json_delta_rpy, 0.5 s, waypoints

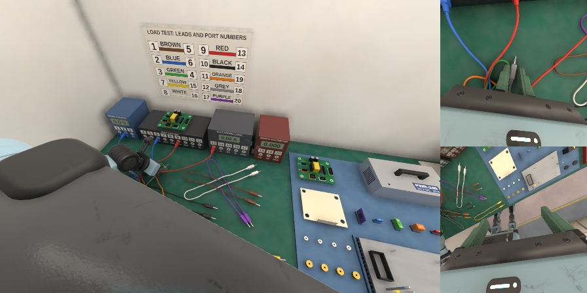R 377 -210 494, 0 0 -100, 0 -100 0, 110. L 381 458 19, 50 -4 -86, -10 -99 -1, 18. Base. Head 28 47. Camera 116 37 617, 60 31 -73, 46 -89 0

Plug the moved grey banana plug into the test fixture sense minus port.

{"right": {"position": {"x": 0.1, "y": 0.1, "z": -0.1}}, "left": {"position": {"x": -0.5, "y": 0.0, "z": -2.0}, "grip": 0.10}, "base": {"forward": 0.1, "left": 0.1, "turn_left": 0.0}}
